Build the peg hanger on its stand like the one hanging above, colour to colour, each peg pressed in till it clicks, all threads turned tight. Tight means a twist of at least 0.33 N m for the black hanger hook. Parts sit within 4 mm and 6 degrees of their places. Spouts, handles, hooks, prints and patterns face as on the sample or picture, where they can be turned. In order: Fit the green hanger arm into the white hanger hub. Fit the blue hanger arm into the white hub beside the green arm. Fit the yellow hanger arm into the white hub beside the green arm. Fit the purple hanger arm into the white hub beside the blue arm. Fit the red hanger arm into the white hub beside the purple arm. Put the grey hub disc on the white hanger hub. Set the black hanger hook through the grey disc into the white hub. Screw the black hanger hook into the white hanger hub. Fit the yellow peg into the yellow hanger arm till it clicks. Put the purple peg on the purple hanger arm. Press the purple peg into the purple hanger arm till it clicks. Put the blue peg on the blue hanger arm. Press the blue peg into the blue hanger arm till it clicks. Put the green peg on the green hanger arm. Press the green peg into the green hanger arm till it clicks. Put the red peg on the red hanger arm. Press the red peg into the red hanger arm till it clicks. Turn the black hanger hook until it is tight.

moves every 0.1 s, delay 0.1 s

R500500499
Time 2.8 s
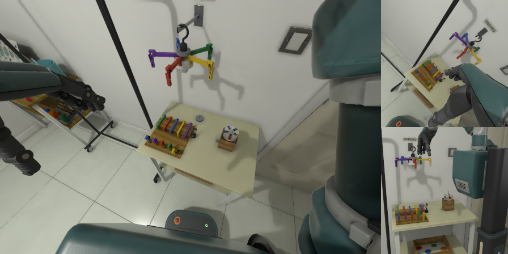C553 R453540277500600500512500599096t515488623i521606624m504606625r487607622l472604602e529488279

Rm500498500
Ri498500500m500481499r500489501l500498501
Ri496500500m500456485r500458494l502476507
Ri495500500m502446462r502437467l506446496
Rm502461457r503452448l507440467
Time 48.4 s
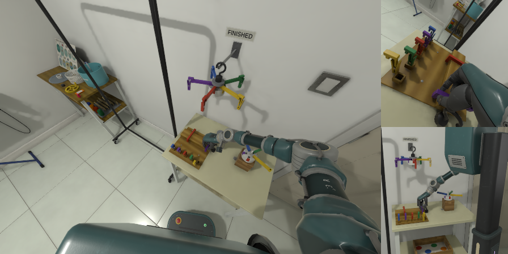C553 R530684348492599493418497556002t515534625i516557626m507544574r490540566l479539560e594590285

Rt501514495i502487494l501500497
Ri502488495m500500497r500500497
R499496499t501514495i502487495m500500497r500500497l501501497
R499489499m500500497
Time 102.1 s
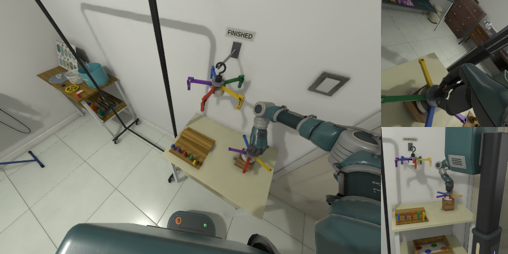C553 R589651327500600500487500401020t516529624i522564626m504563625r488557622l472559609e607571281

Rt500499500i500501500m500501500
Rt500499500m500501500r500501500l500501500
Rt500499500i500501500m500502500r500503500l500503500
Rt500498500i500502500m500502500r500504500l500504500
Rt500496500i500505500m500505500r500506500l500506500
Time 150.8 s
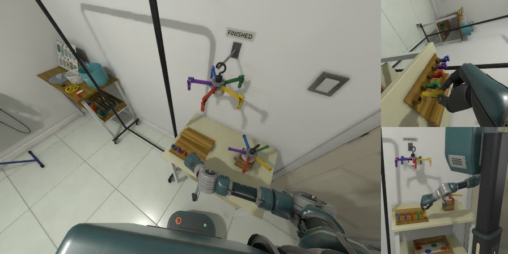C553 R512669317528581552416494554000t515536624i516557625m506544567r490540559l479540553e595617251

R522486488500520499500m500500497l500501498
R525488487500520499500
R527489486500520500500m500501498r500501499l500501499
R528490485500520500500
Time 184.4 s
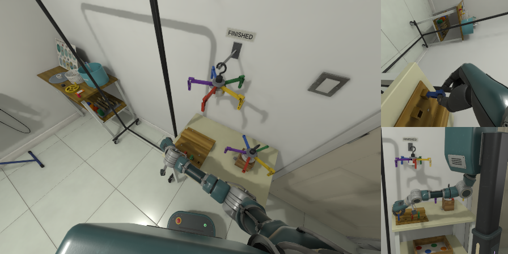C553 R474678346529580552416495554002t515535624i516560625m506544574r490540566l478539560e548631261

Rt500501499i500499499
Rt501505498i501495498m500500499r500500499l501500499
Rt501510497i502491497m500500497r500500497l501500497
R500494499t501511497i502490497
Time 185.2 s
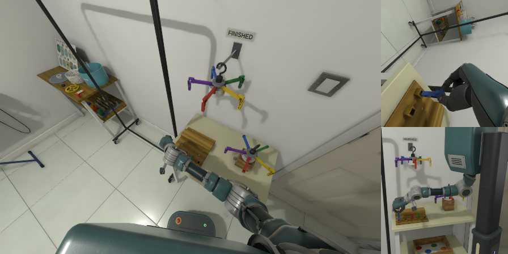C553 R475671346528580552416495554000t515537624i516559625m506544569r490540561l479539555e551630263

R534477506500494500500
R546475509500492500500m500500497r500501497l500501498
R552477510499491500500
R552479509499490500500m500500497l500501498
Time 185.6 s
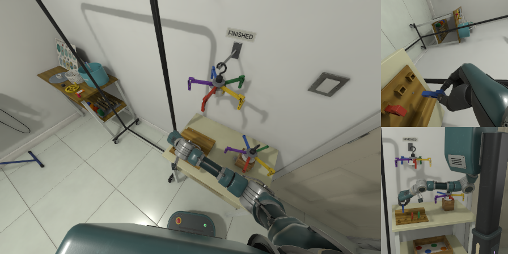C553 R491662349523581555411495545000t515537624i516559625m507544566r490541558l479540553e569625265

R552480509500489500500
R552482508500489500500m500501498r500501499l500501499
R553484508500489500500
R554486507500489500500
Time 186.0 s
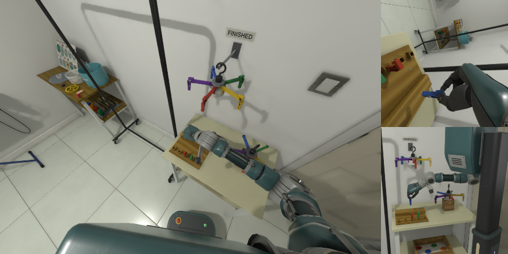C553 R512654353515580558405495531000t515537624i516559625m507545563r490541557l478541551e591612267

R554488506499489500500r499501499
R554491505499490500500
R555492504499491500500
R556495502499491500500
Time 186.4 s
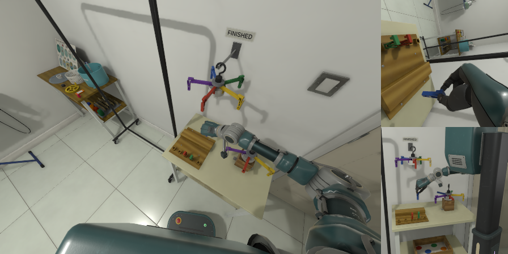C553 R534650356507581559402495517000t515537624i516559625m507545563r490542556l478542551e608594266

R556495502499492500500
R555498502500492500500
R554499501500492500500
R554501500500492500500
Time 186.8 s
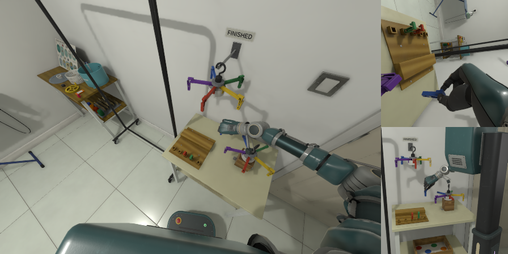C553 R557649357501581559400496507000t515537624i516559625m507545563r490542556l478542551e616585260

R554502500500493501500
R552505499500493500500
R550508498500494500500
R539509497500495500500
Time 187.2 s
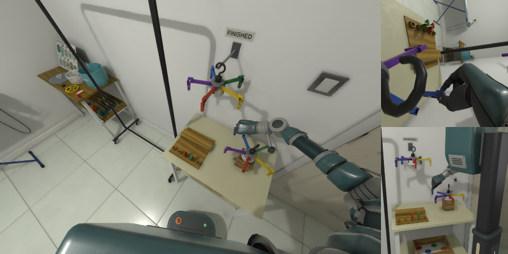C553 R578651358494581559400495498000t515537624i516559625m507545563r490542556l478542551e617587256

R524509497500497500500
R510507497
R503504498e500499502
R501501499500500499500
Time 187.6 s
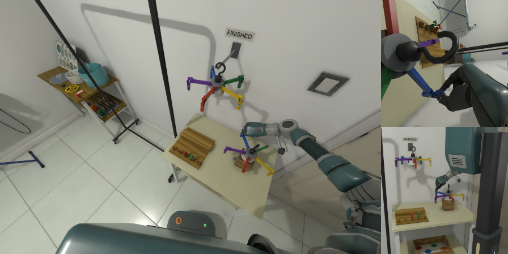C553 R585654357493581559400495495000t515537624i516559625m507545563r490542556l478542551e616589256

hold
hold
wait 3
R498499498
R498498498
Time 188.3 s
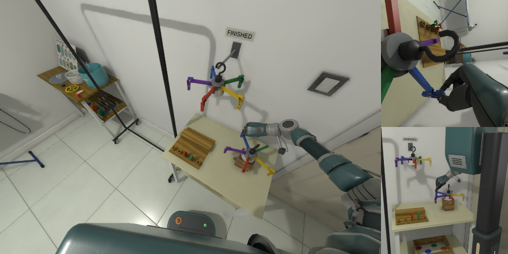C553 R586654357493581559400495495000t515537624i516559625m507545563r490542556l478542551e616588256

hold
hold
hold
R499500498
R500502497501499501500
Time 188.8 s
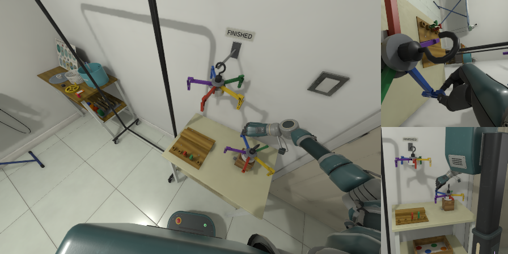C553 R586654357493581559400495495000t515537624i516559625m507545563r490542556l478542551e617588256

R501503496502498502500
R500503497
R499502498
R498502499
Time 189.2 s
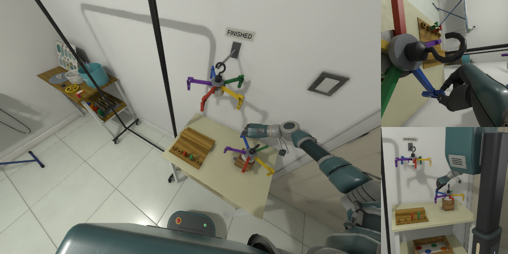C553 R586655356490579560400493493000t515537624i516559625m507545563r490542556l478542551e616589255

R499503499
R499504499
R499505498
R499505499
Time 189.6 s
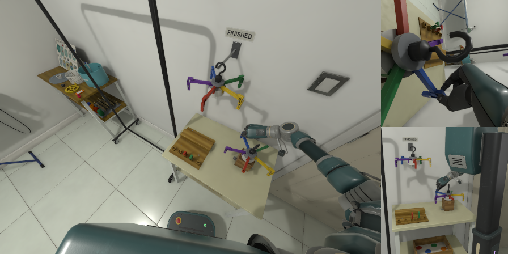C553 R586657356490580560400493493000t515537624i516559625m507545563r490542556l478542551e616590255

R499503499
hold
hold
Rt502512496i502488496r500501500
R499500499500499500500t503524490i504477490m500499501r500500501
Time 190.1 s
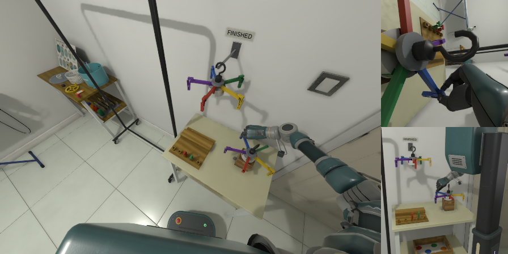C553 R586658356490580560400493493000t515537624i516559625m507545563r490542556l478542551e615591255

R499501499500498500500t506536480i508465480
R498502500500498500500t506539477i507463477
R498503500i507462477m500501499r500501499
R499504500t506538478
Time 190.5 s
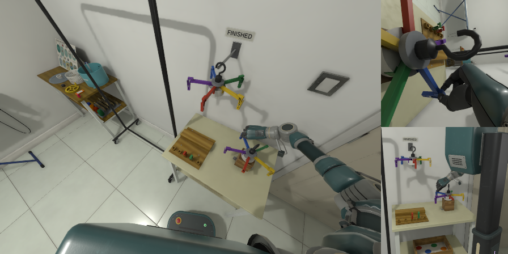C553 R586659356489580560401493491000t515539623i516558625m507545564r490542557l478542551e614591256

R499506500i508462476
R499507499
R498507498
R499509498
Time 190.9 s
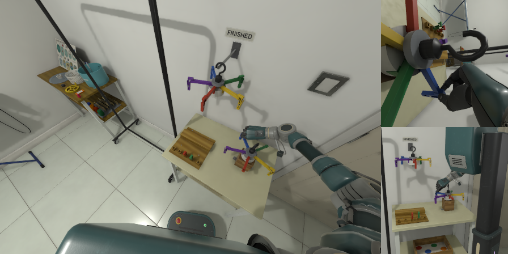C553 R586660357489579560401493491000t514539623i516558625m507545563r490543556l478542551e614593257

R499511498
R499512498
R499514498
R498516498
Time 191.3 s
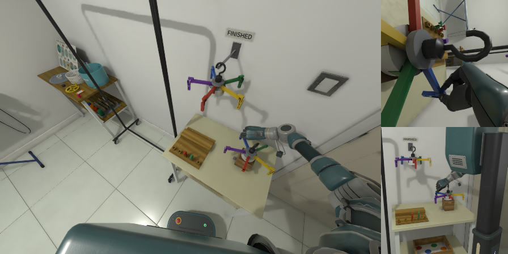C553 R587661358489579561401493491000t513540623i516559625m507545563r490543556l478542551e613594259

R499500500500500500500
R499499499499500499500
hold
hold
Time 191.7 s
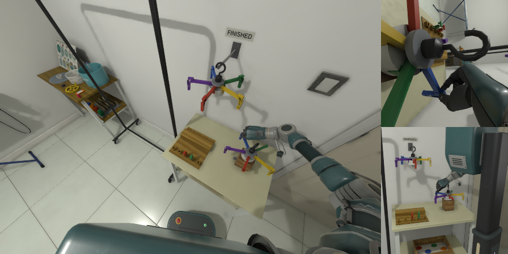C553 R586660357489579560401493491000t513540623i516559625m507545563r490543556l478542551e613593257

hold
hold
R499498497499499499500
R499494496
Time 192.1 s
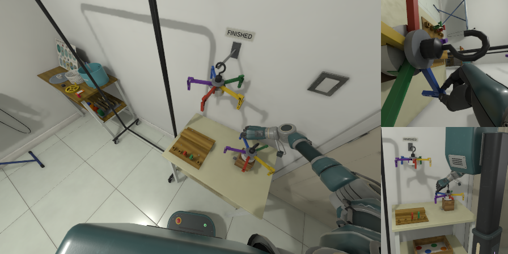C553 R586660357489579560401493491000t513540623i516559625m507545563r490543556l478542551e614593257

R499494497
R498496498t506537479i508462477
hold
hold
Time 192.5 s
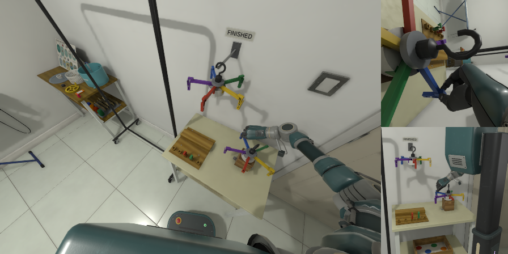C553 R586659356489580559401493490000t512540623i516559625m507545563r490543556l478542551e614592256

hold
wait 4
Rt504520491i504479491
Rt500501500i500499500
Rt499499500i496501500
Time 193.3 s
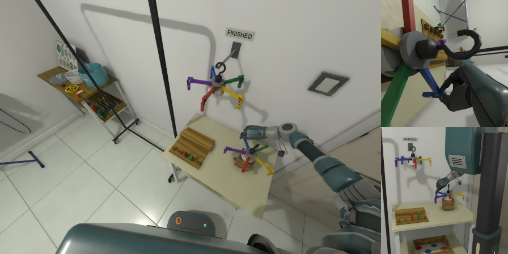C553 R586658356489580560401493490000t515539623i523558625m507545563r490543556l478542551e614592256

Rt497499499i493502499
Rt499499499i498501499
Rt500498500i499502500
Rt501489500i499509500m500498503r500498503l500499502
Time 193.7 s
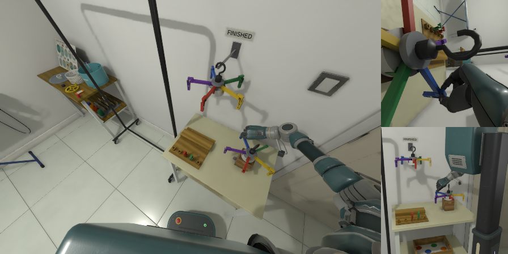C553 R586659356489580559401493490002t512537623i516562625m507545563r490543556l478542551e614592256

Rt502484501i499514500m500499503r500497504l501498505
Rt502487501i500509500m500499507r500498506l500499504
Ri500503500m500499507
Rm499500506r500499503l500500502
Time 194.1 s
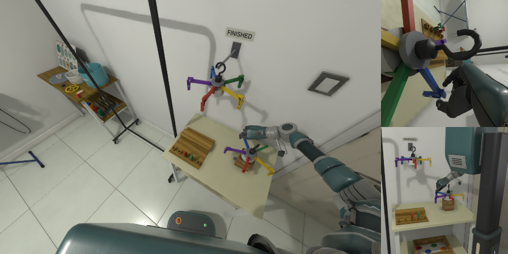C553 R586659356489580559401493490022t514522624i515574625m507544569r490540562l478540556e614592256

Rt501499500m499500504r500500502
R499498499r500500502
Rm500500501r500500502l500500502
R499492499r500500502
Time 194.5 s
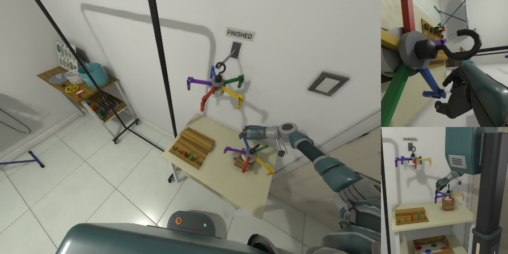C553 R586659356489580559401493490023t515521624i515573625m506543574r490540564l478540557e614592256

R499484499l501500501
R494482499l501500501
R486489497500498498500l501499501
R480497496500496497500
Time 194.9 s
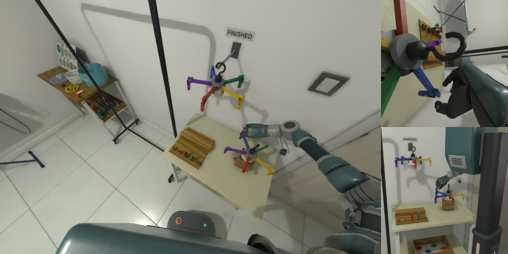C553 R585654356489580559401494490023t515521624i515573625m506543574r490540566l479540559e616589255

R481499497500496497500
R486499498500497498500
R493499498
hold
